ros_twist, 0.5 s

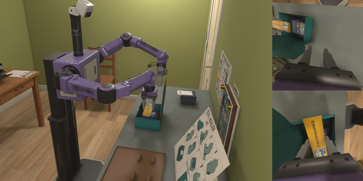R 521 -46 120, 0 -1 -100, -100 0 0, 49. L 556 237 170, 0 -42 -91, 0 91 -42, 40. Base. Camera 694 -1318 795, -18 90 -40, 98 21 2

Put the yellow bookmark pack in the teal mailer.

right_twist: {linear: {x: -0.001, y: 0.059, z: -0.130}, angular: {x: 0.00, y: 0.00, z: 0.00}}
right_gripper: {position: 0.039}
left_twist: {linear: {x: 0.000, y: 0.000, z: 0.000}, angular: {x: 0.00, y: 0.00, z: 0.00}}
left_gripper: {position: 0.040}
cmd_vel: {linear: {x: 0.000, y: 0.000}, angular: {z: 0.000}}
